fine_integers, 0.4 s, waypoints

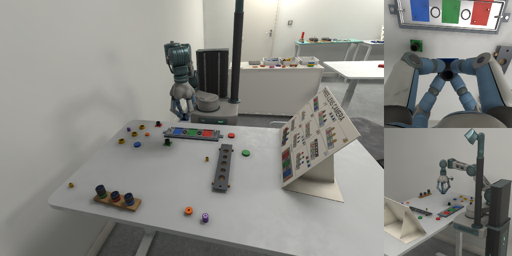R 423 -52 176, 0 0 -100, 66 75 0, 19, tips 0 -20 155, 19 0 155, 0 18 155, -19 0 155. Base. Camera 1165 189 568, -82 -23 -52, -23 97 -7
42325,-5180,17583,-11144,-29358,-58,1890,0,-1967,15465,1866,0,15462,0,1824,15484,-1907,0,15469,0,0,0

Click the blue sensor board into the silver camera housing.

41880,-5775,18043,-11164,-29423,7,400,0,-481,14680,-740,-200,13855,-200,-381,14183,693,-200,13770,3,0,1
